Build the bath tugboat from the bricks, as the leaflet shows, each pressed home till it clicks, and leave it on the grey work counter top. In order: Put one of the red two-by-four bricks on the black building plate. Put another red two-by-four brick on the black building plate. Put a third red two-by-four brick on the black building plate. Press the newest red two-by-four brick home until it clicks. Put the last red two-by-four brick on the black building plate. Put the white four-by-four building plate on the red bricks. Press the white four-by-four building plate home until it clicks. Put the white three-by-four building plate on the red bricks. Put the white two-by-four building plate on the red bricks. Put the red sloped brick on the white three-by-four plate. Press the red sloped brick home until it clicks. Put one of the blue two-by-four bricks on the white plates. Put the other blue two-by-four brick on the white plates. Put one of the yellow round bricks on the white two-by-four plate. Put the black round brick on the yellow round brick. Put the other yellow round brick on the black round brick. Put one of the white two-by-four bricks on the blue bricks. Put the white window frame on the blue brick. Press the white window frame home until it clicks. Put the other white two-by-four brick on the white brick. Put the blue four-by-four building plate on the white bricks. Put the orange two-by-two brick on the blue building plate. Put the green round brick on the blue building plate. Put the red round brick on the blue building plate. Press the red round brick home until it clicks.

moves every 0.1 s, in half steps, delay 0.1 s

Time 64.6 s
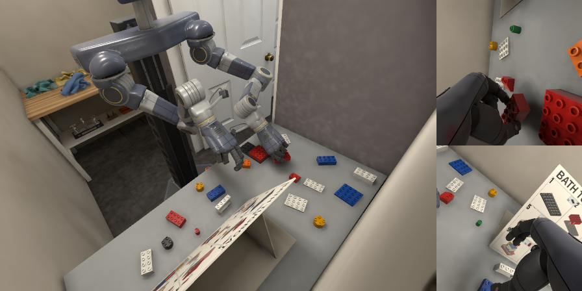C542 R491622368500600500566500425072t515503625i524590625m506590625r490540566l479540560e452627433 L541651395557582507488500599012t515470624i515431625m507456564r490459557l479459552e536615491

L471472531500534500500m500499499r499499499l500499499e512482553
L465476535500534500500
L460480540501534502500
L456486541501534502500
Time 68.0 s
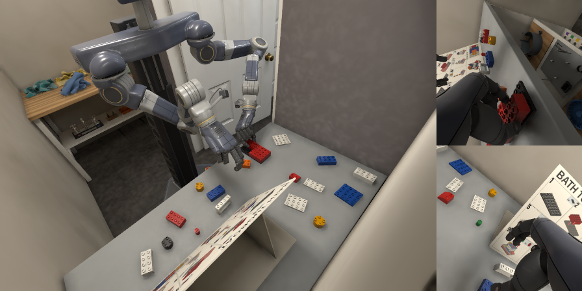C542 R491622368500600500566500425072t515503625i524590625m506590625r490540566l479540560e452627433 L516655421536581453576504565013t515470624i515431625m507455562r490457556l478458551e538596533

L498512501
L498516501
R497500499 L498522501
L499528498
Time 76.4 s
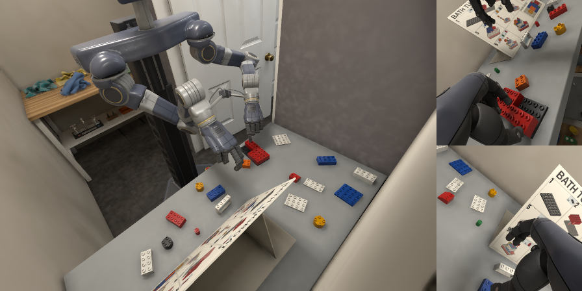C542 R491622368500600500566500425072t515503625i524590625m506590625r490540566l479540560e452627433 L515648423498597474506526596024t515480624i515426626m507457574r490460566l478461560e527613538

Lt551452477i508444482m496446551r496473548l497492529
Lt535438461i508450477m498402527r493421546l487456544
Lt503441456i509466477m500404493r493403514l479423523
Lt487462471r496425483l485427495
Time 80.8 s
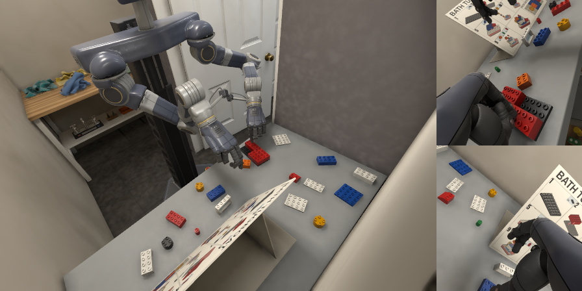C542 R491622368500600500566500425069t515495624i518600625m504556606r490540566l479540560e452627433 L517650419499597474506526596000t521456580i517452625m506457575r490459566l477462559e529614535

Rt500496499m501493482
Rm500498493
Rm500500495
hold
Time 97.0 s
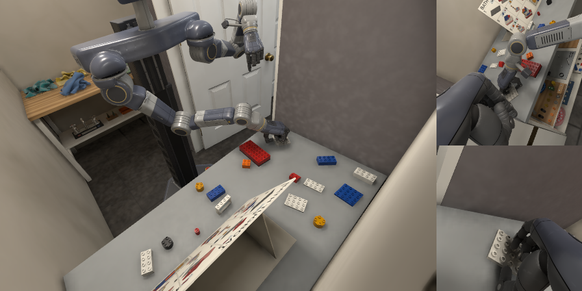C542 R546661427519598502598480509017t517525606i517570608m507543574r490540566l479539560e440637445 L523597480500600500494500600000t521456580i517452625m506457575r490459566l477462559e513599561

R497508499
hold
hold
Rt500504500i500496500
Ri500495500
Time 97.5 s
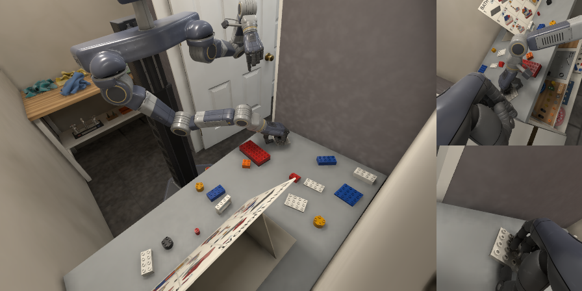C542 R546662427519598502598480509017t517525606i517570608m507543574r490540566l479539560e440637444 L523597481500600500494500600000t521456580i517452625m506457575r490459566l477462559e514599561

Rt501504500
Ri501495500
Rt500503500i500495500
Rt500498500i501495500
Rt500501499i500498499r500500499
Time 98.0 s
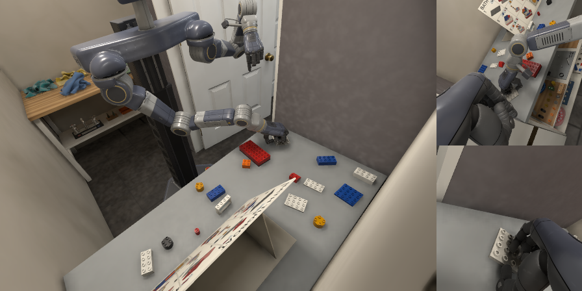C542 R546662427520598502598480509012t517526607i518563608m507543574r490540566l479539560e440637444 L523597480500600500494500600000t521456580i517452625m506457575r490459566l477462559e514599561

Rt501504498i501497498m500500498r500500497l500500498
Rt501507497i501495497m500500497l501500497
Rt500506498m500500497r500500497
Rm500500497r500500497l501501497
Rm500500497r500500497
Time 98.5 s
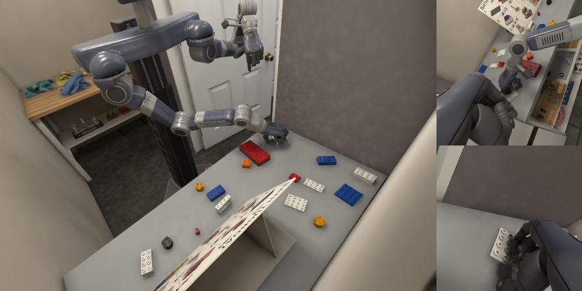C542 R546662426520598502598480509011t517528606i518565608m507543571r490540563l479539557e440637444 L523597480500600500494500600000t521456580i517452625m506457575r490459566l477462559e514599561

hold
R498502501m500500497r500500497l500500498
R497492499
R496478500m500500497r500501497l500500498
R492462497499496498500
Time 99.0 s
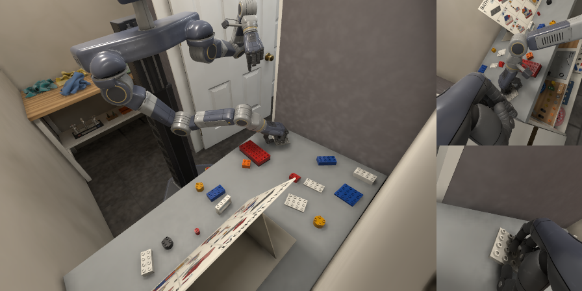C542 R546661426519598502598480509011t517528607i518565608m507543566r490540558l479540553e440637444 L523597480500600500494500600000t521456580i517452625m506457575r490459566l477462559e514599561

R484454493500492500500m500500497l500501498
R465450477502484499500
R444450462502474499500m500501498r499501499
R426460449500470500500
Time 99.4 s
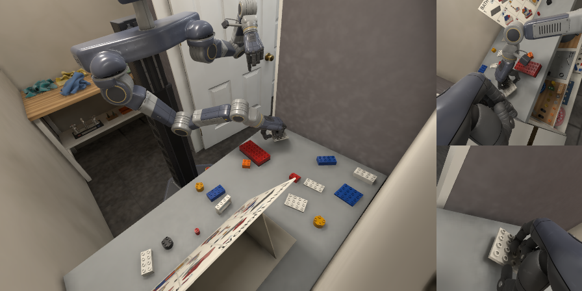C542 R540652423520598504596480518011t517528607i518565608m507544563r490541557l478541552e441636443 L523597481500600500494500600000t521456580i517452625m506457575r490459566l477462559e513599561

R418474444500470500500e496506474
R413490442501470502500t501505497m500501500r500502499l500501499
R413504444501470502500
R430522452500470500500
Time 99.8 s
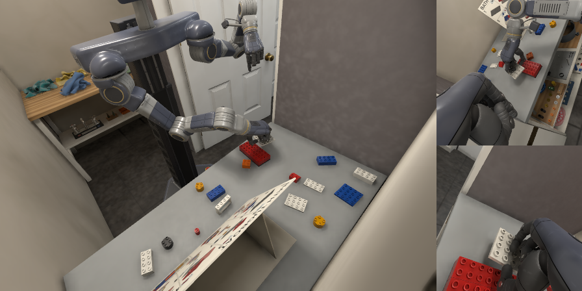C542 R523647412519598508590480540012t517528607i518565608m507545563r490543556l478542551e440638437 L523597480500600500494500600000t521456580i517452625m506457575r490459566l477462559e513599561

R450532466500474500500
R472524483501484502500
R490508495
hold
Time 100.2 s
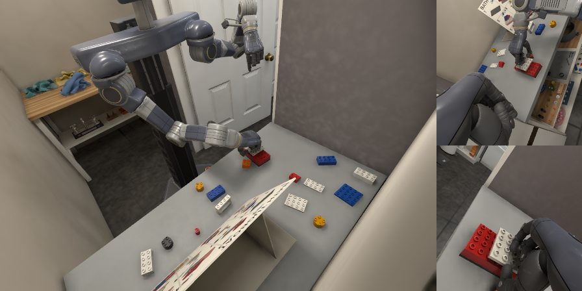C542 R514652406517598511582480553012t517528607i518565608m507545563r490543556l478542550e437641431 L523597480500600500494500600000t521456580i517452625m506457575r490459566l477462559e513599561

hold
R499506503499502503500
R500514504498504505500
R500514504498502505500
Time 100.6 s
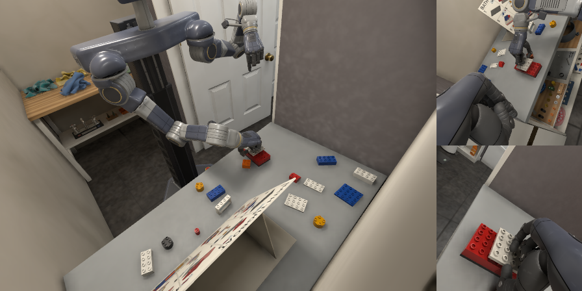C542 R514654406515598510583482552012t517528607i518565608m507545563r490543556l478542550e437641431 L523597480500600500494500600000t521456580i517452625m506457575r490459566l477462559e513599561

R499510503
hold
hold
R497506499
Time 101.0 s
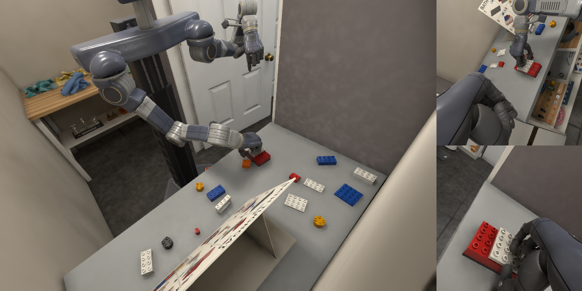C542 R514655407514599509584483552012t517528606i518565608m507545563r490543556l478542550e437641431 L523597480500600500494500600000t521456580i517452625m506457575r490459566l477462559e513599561

R497510499
R496518500
R496524500
R498532501
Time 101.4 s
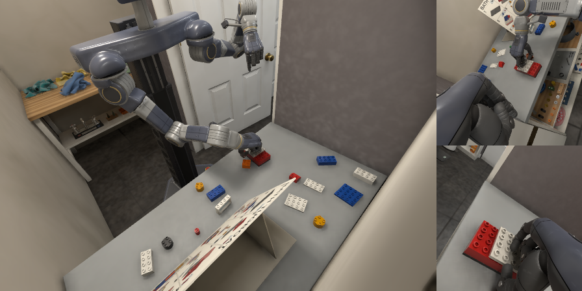C542 R514656406515598510584482552012t517528606i518566606m507545563r490543556l478542550e436641431 L523597481501600500494500600000t521456580i517452625m506457575r490459566l477462559e513599561

R498538501
R496544501
R496550500
R496550500
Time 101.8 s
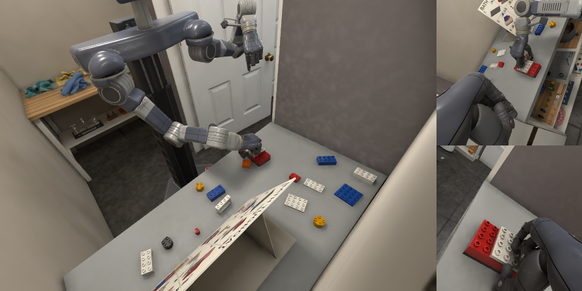C542 R515657407517598510583480552012t518529605i518565603m507545563r490543556l478542550e435642431 L522597481501600499494501600000t521456580i517452625m506457575r490459566l477462559e513599561

L501500497
hold
hold
R494520500t500505500i501491502l500500501
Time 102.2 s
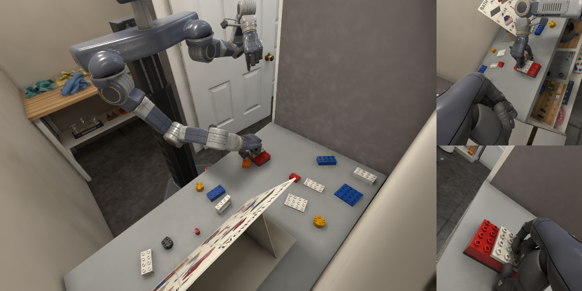C542 R515657407518598510583479552011t518529604i518566603m507545563r490543556l478542550e435642431 L522597481501600499494501600000t521456580i517452625m506457575r490459566l477462559e513599561

R496500500t500507499i501491501m500500501r500499501e510494505
R496498500t500502499i500497499r500500501e509494505
Rt500500499i500502498m500500499r500500499l500500499
Rt500498499i500503498m500500499r500501499
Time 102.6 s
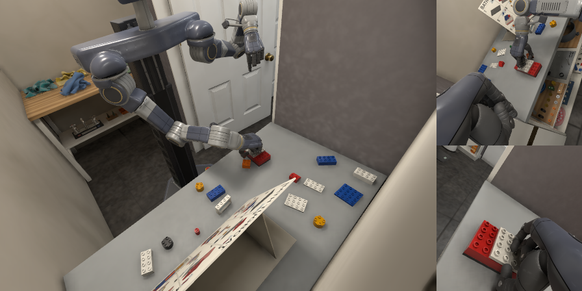C542 R514656407514598510584483552012t517528606i518565605m507545564r490543557l478542551e436641432 L524597480500600500494500600000t521456580i517452625m506457575r490459566l477462559e513599561

Rt500496499i500503499
R498498501i500503500
Rt499496500m500499502r500499501l501500501
Rt499496501i499502502m500499506r500498503l501499503
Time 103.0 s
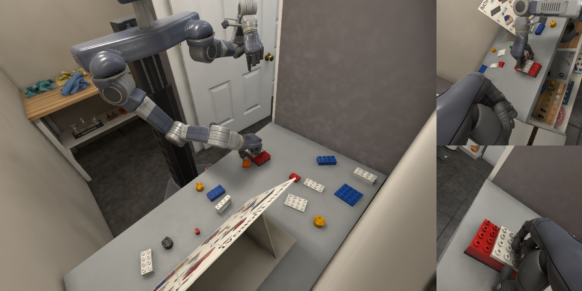C542 R514656407514599509584483552017t517525605i518569604m507545563r490544556l477542550e436641432 L523597480500600500494500600000t521456580i517452625m506457575r490459566l477462559e513599561

R497496499r500499503
R497480499i499502502m500500504
R498468501i500501501r500500502l500500502
R496476501i500501501m500499503r500499504l500500503
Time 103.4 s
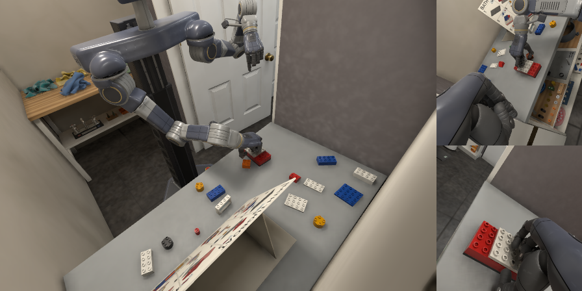C542 R514654406514599509584483552021t517521606i517571606m507544569r490542559l478541553e437641432 L523597480500600500494500600000t521456580i517452625m506457575r490459566l477462559e513599561

Ri500501501m500499504r500499504l501498505
Rr500499504l501498503
Rm499500503r500499503l501499503
Ri500501501r500500502l500500502
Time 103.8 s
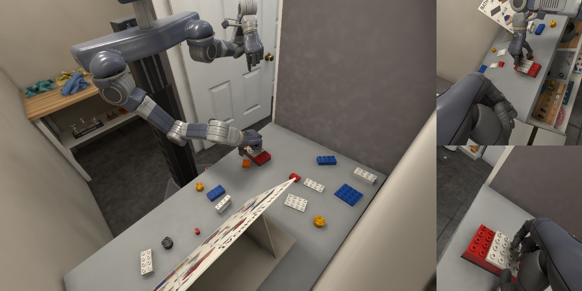C542 R514652406514599509584483552021t517521606i517572607m507543573r490541564l479539558e438640431 L523597480500600500494500600000t521456580i517452625m506457575r490459566l477462559e513599561

R498498501493500509500r500500502
R499500498487500520500
R499500498486500525500
R497500499485500523500
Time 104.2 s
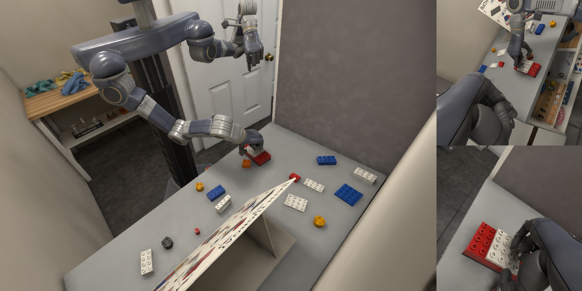C542 R514652406501600502585498553022t517521606i517573608m506543574r490541566l478539559e441637430 L523597481500600500494500600000t521456580i517452625m506457575r490459566l477462559e513599561

R497508497490500513500
R497516497
R497520499500500500500
R496518501
